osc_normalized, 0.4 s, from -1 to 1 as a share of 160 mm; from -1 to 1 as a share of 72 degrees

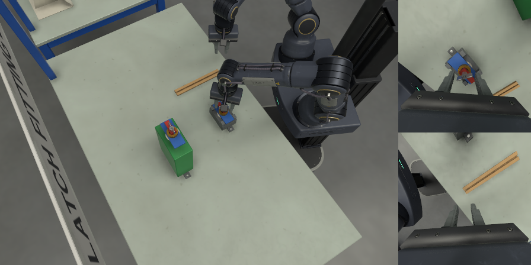R 421 -104 136, 0 0 -100, 100 -9 0, 29. L 442 136 95, 0 0 -100, 93 -37 0, 49. Base. Camera 611 711 1158, -5 -41 -91, -99 11 1

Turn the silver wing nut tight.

[0.000, 0.000, 0.000, 0.000, 0.000, 0.000, 0.47, 0.005, 0.000, 0.002, 0.001, 0.001, 0.111, 0.53, 0.000, 0.000, 0.000]
